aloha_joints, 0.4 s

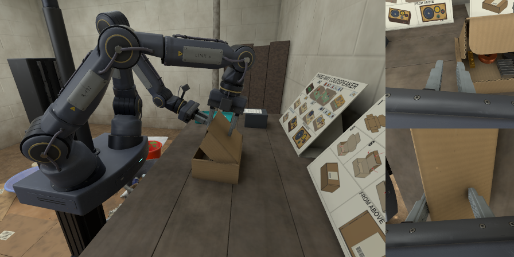R joints -32 54 -12 51 -2 95 -62, 523 1 994, -23 1 -97, 97 -4 -23, 62. L joints -75 38 -70 142 -3 -39 8, 467 147 967, 91 -5 -41, -13 -98 -16, 22. Torso joints 460. Base. Camera 582 -580 1219, -23 90 -36, 97 24 -3
[-1.301, 0.664, -1.217, 2.480, -0.056, -0.683, 0.147, 0.20, -0.556, 0.943, -0.215, 0.897, -0.037, 1.664, -1.087, 0.56, 0.460, 0.000, 0.000, 0.000]

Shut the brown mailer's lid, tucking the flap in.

[-1.265, 0.591, -1.319, 2.449, -0.268, -0.596, 0.014, 0.20, -0.695, 0.776, -0.296, 1.284, -0.127, 1.249, -1.010, 0.55, 0.459, 0.000, 0.000, 0.000]
